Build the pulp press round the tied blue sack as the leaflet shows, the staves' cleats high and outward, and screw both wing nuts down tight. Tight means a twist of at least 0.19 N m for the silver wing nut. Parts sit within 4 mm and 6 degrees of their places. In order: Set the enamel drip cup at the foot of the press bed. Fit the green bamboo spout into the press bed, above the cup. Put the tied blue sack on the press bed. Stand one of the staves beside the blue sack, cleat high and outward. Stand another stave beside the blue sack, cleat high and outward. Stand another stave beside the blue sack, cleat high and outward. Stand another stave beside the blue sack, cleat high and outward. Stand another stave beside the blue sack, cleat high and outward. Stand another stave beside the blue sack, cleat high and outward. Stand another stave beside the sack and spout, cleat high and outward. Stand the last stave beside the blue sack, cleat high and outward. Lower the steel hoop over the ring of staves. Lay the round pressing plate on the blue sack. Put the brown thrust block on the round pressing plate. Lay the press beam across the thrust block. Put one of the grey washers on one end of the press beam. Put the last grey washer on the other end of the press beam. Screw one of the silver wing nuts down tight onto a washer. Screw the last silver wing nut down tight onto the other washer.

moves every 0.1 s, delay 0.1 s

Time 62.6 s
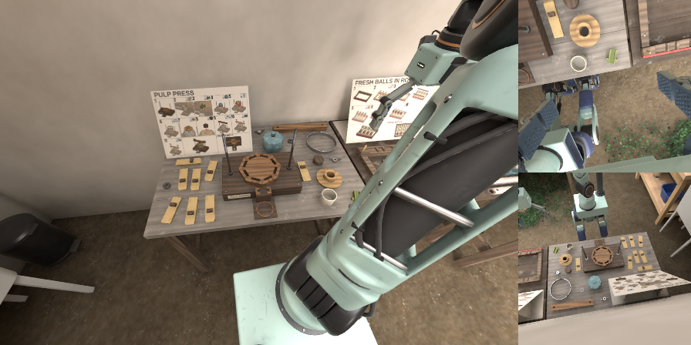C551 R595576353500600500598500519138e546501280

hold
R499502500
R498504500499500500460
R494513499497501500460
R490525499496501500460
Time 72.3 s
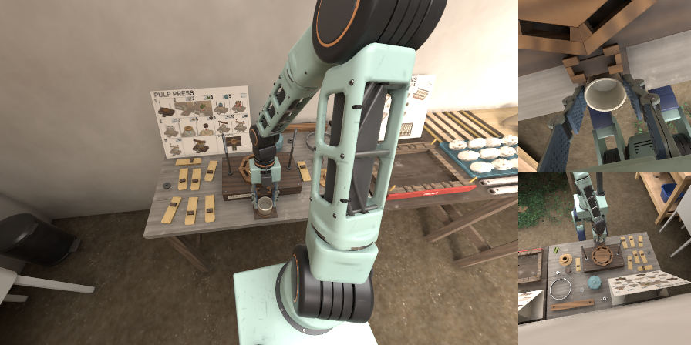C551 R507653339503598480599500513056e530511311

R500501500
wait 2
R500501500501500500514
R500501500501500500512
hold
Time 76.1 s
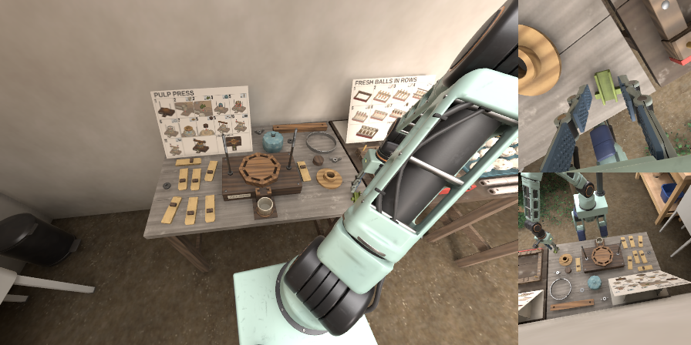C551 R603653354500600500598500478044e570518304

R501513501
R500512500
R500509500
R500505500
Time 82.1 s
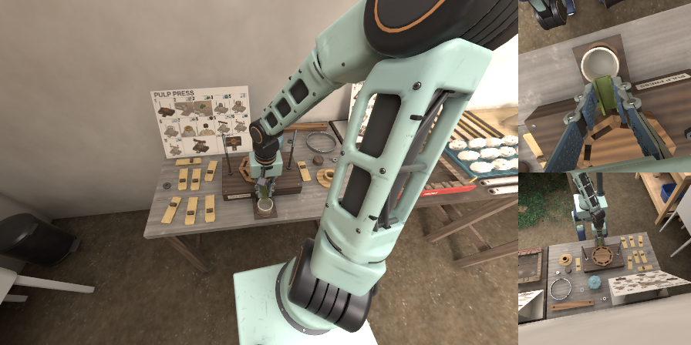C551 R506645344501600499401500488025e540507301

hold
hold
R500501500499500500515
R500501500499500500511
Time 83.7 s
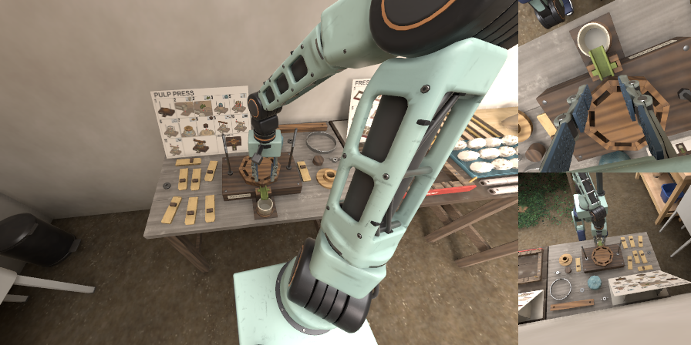C551 R506631357502600499400502503044e539506299

R503495555502523498500
R504497555503525498500
R506498555503527499500
R509499554504528500500
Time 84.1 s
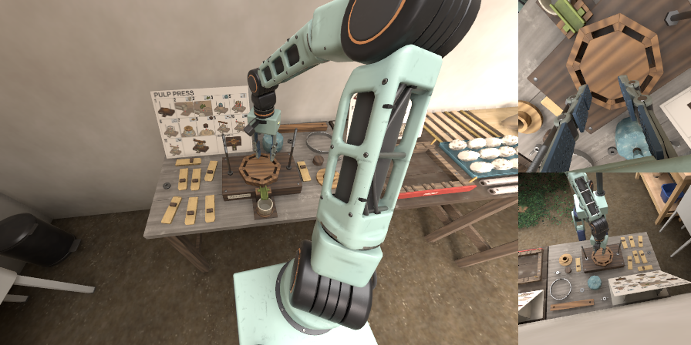C551 R507628377504600499405504532044e539513313

R511500553503527501500
R512499552503527501500
R512500552502526502500
R513501551502525502500
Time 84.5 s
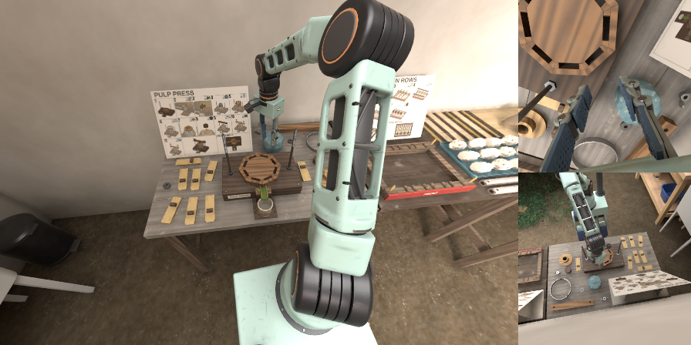C551 R511627401504600500427503568044e538524327

R513505546501521502500
R509509537501516502500
R507511525501511501500
R504510514501506501500
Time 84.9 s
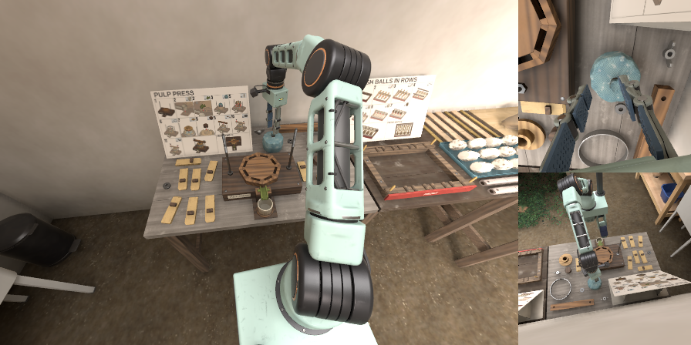C551 R517629423500600500457500590044e536540339

R502506507501503500500
hold
hold
R500500500
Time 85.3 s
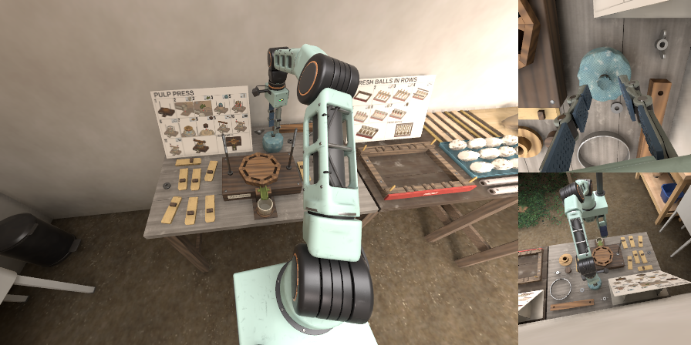C551 R518632427500600500463500593044e535544342

hold
R500502500
R500504500
R501509500500500501500
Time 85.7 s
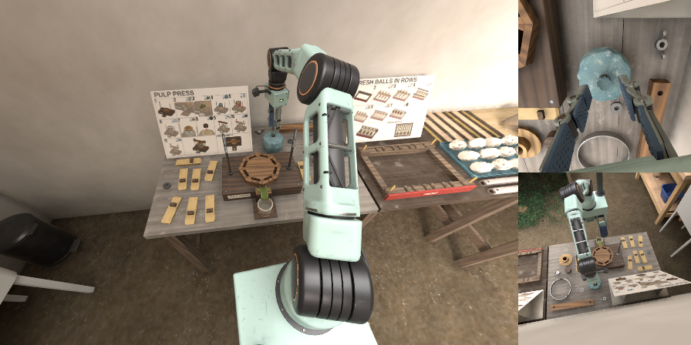C551 R518632427500600500462500593044e535544342

R501514500
R501517500
R500517500
R500513499
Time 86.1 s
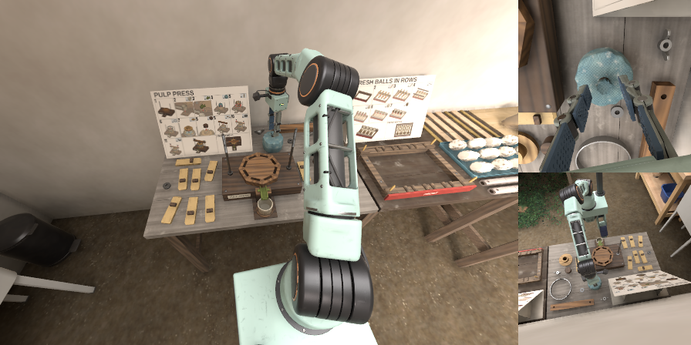C551 R519638427499600500462499593044e536546343

R500508500
R500504500
hold
R500500500
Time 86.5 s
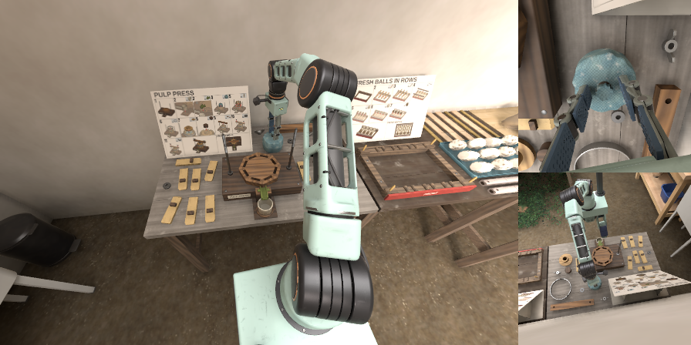C551 R519642427499600500462499593044e536547344

hold
R500500500500500500470
hold
hold
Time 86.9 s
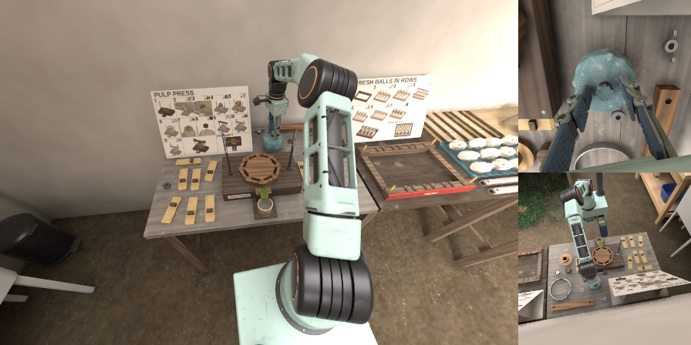C551 R519642427499600500462499593044e536547344

hold
hold
hold
hold
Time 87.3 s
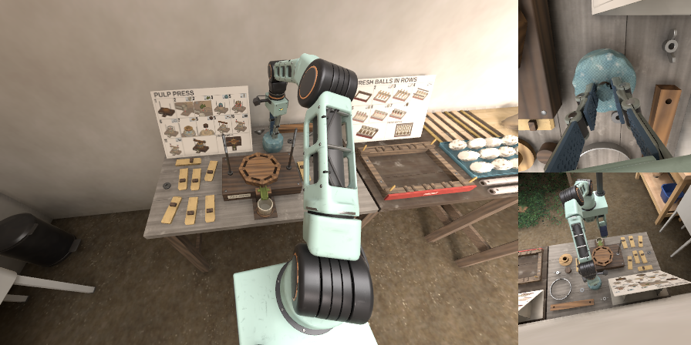C551 R519642427499600501462499593023e536547344

hold
R500497500
R500493500
R500484500
R499475499
R497466494502499500500
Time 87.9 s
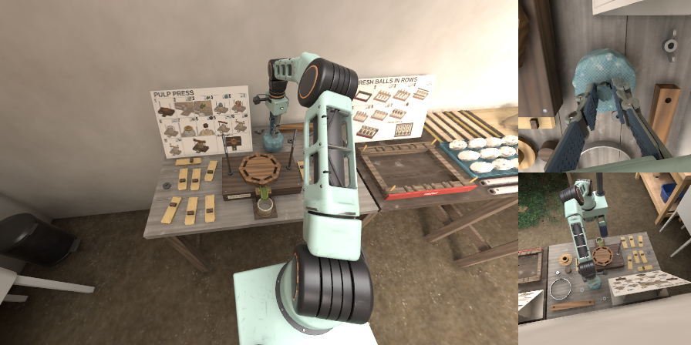C551 R519641427499600500462500593022e536546343

R494462488
R491458480502499500500
R487460472
R483464463
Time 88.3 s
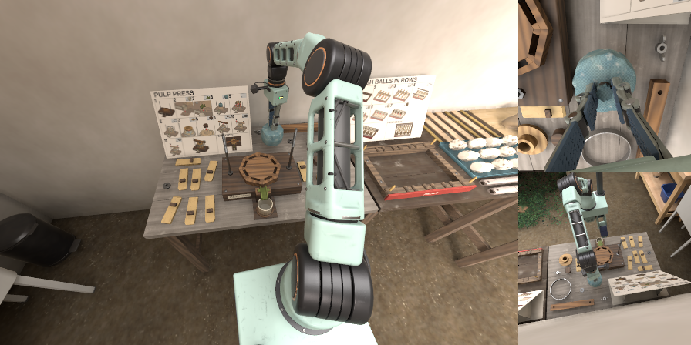C551 R516625422499600503461497592022e536535336

R481471456
R482480451498501501500
R484485447496501501500
R486491446
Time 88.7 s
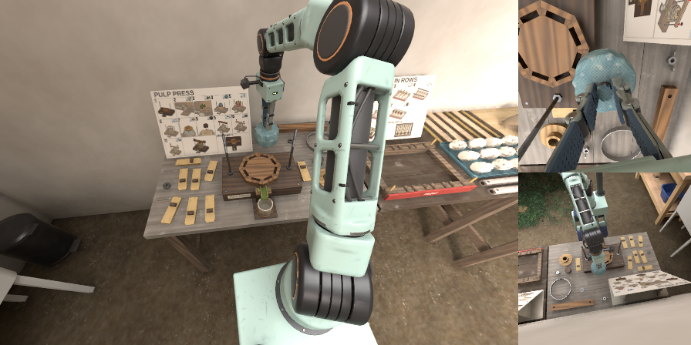C551 R509613404499600503461497592022e535519321

R488496447498501499500
R491503456
R493510466
R497514479
